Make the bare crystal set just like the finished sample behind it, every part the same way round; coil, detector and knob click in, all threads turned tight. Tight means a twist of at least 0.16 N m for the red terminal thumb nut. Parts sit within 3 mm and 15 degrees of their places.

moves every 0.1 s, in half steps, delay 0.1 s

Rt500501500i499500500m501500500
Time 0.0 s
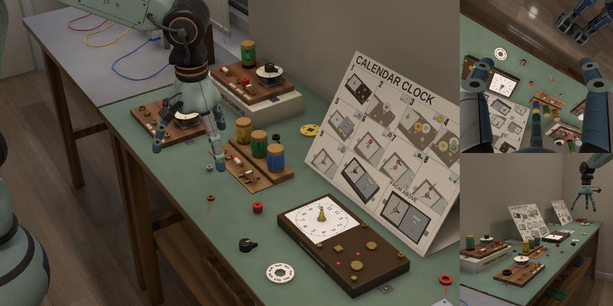C534 R478680523500600500450500587142t500418647i571541647m429541647e394592531

R502504499t500512500i490494500m510494500
R504512500
R509520500t500511499i491495499m509495499
R512526501t500507499i491495499m509495499
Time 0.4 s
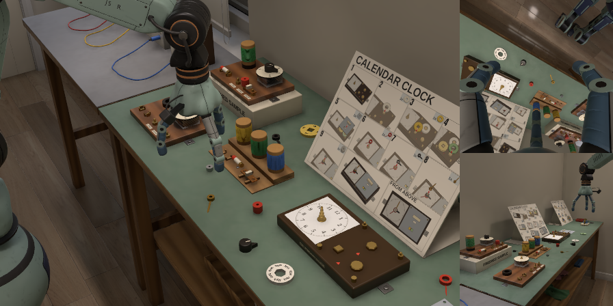C534 R479681523500600500450500587125t500429647i561535647m439535647e395592531

R513532500t500506500i490495500m510495500
R516540500t500505500i490494500m510494500
R518546499t500506500i489494500m511494500
R520550499500502500500t500507500i490494500m510494500
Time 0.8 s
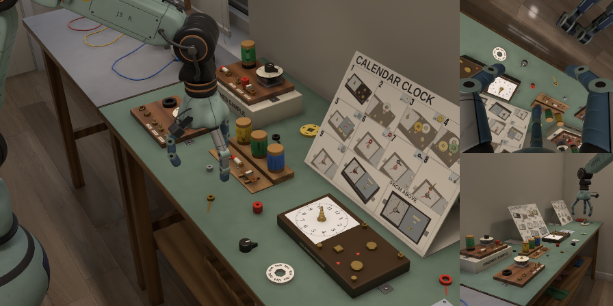C534 R482689523500600500450500587104t500437647i551529647m449529647e400594531

R521552500t500508500i490494500m510494500
R521550500499502498500t500508500i490494500m510494500
R521550500499502498500t500508500i490494500m510494500
R520552499t500509500i490494500m510494500
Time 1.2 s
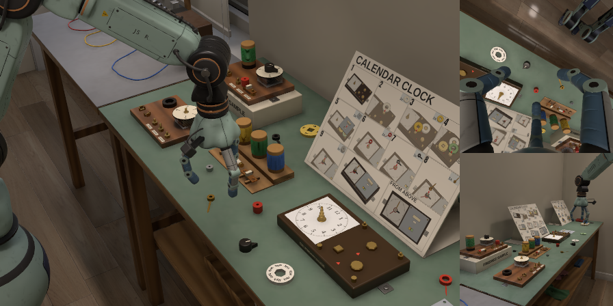C534 R486700523500600500451500587080t500446646i539523647m461523647e408597530

R522552499500502500500t500510500i490494500m510494500
R521550500t500512500i491494500m509494500
R521550500501502497500t500512500i496497500m504497500
R518550499t500512500i496498500m504498500
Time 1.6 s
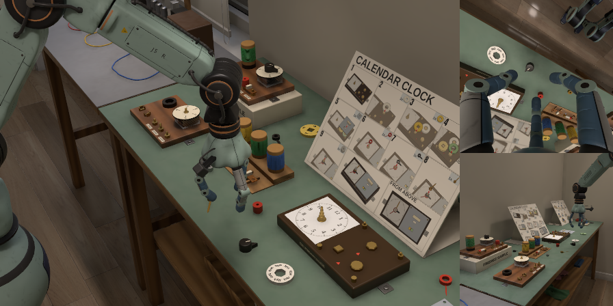C534 R491712523499600500452500588054t500459647i528516647m472516647e416602530

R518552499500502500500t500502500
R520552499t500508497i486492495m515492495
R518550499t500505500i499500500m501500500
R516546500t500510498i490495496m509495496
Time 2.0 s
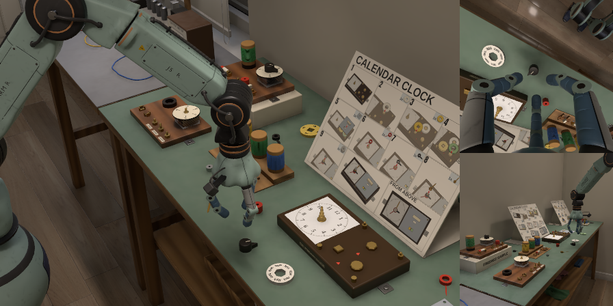C534 R495723523499600500453500588036t500468645i520512645m480512645e424608529

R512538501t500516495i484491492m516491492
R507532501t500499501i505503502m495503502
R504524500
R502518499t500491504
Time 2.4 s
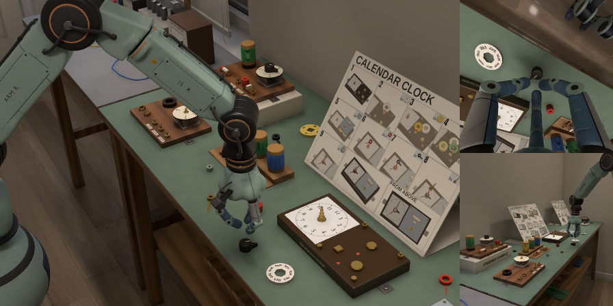C534 R497731523499600500453500588022t500477644i515509643m485509643e429613529

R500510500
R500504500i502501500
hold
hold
